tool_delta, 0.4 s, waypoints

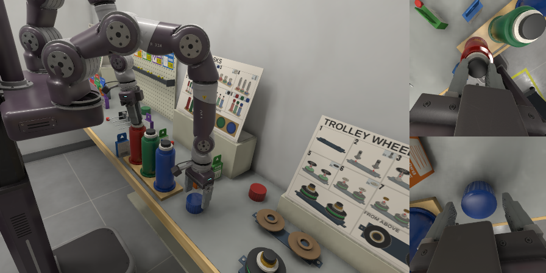R 29 546 599, -1 100 0, 65 1 -76, 84. L -238 384 841, 20 98 -2, -11 0 -99, 33. Base. Camera 598, 5 46 89, 99 -10 0

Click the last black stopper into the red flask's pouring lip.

R498502523500500500500 L497500511500500500490 B500500500
